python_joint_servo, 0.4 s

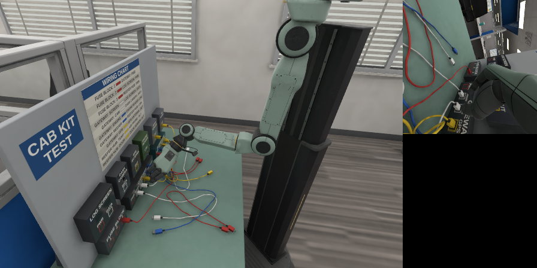R joints 50 -2 94 49 -66 -118, 499 -267 106, 48 -39 -79, 69 72 7, 15, tips 20 32 149, 20 80 150, 8 52 90, -13 49 79. Torso joints 832. Base. Camera 738 468 816, -47 -70 -53, -84 54 4
arm.servo_j([0.870, -0.040, 1.637, 0.861, -1.150, -2.064])
arm.gripper.move(0.015)
arm.move_thumb(0.020, 0.032, 0.149)
arm.move_index(0.020, 0.080, 0.150)
arm.move_middle(0.008, 0.052, 0.090)
arm.move_ring(-0.013, 0.049, 0.079)
torso.move(0.832)
base.move(0.000, 0.000, 0.000)

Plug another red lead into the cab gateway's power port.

arm.servo_j([0.884, -0.111, 1.769, 0.847, -1.201, -2.025])
arm.gripper.move(0.016)
arm.move_thumb(0.019, 0.032, 0.148)
arm.move_ring(-0.013, 0.049, 0.080)
